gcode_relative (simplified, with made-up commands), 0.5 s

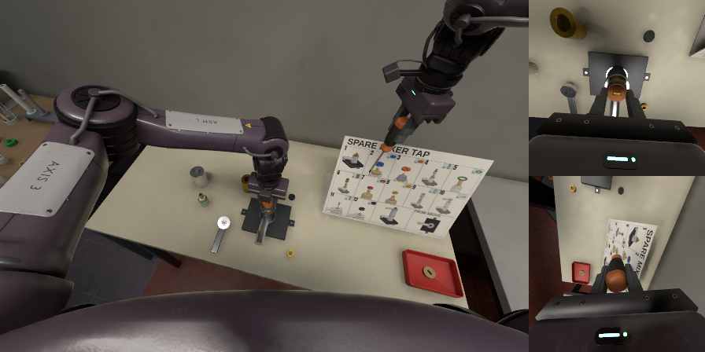R 501 -323 383, 0 0 -100, 100 2 0, 29. L 445 -14 132, -1 0 -100, -25 -97 0, 33. Base. Head 0 55. Camera 129 -2 735, 57 0 -82, 0 -100 0

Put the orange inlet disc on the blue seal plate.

T1 G91 G1 X0.0 Y0.0 Z0.0 A0.0 B0.0 C0.0 S0.0
T2 G91 G1 X0.0 Y0.0 Z-4.5 A0.0 B0.0 C0.0 S47.3
